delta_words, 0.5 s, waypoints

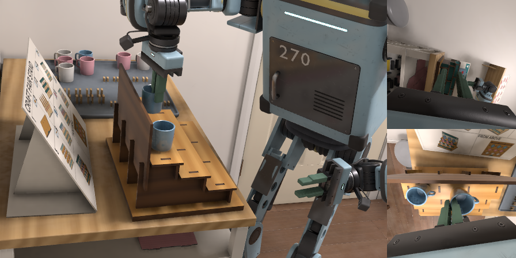R -26 494 1099, -2 100 4, -54 -4 84, 5. L 345 666 1035, -90 -1 -43, 1 -100 1, 24. Base. Camera 724, 5 46 89, 99 -12 0

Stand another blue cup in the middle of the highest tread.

R right 3 down 27 near 9 tipaway 0 close 5 L left 1 up 1 away 1 B500500500
